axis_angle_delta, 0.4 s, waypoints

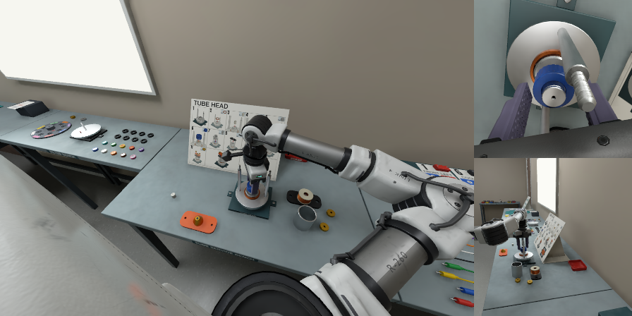R 577 158 95, 1 0 -100, 78 63 0, 49. Base. Camera 243 40 544, 65 35 -68, 47 -88 0

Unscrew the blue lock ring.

position: 0.3 0.0 0.0; rotation: 0.01 0.00 -1.00 55.3
base: 0.0 0.0 0.0
